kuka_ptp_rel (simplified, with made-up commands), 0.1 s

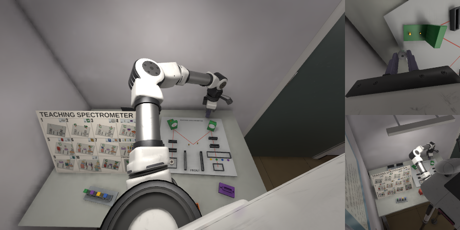R joints 6 110 115 87 68 68 41, 647 -399 66, 0 0 -100, -82 57 0, 23. Torso joints 643. Base. Head -20 48. Camera 244 -27 613, 63 -23 -74, -34 -94 0

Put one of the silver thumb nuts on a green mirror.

PTP_REL {A1 0.24, A2 0.82, A3 -0.03, A4 1.00, A5 -0.45, A6 -0.65, A7 -9.82}
GRIP(15.2)
SET_torso({t1 -1.6})
